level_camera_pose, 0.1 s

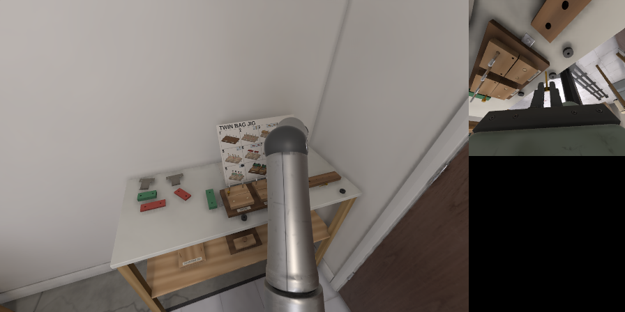R 218 578 576, -18 89 -41, 91 0 -41, 11. Base. Camera 678, 0 59 81, 100 0 0
R554644394482589459591500459011 B500500500

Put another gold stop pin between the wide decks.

R541645395470581450585500448000
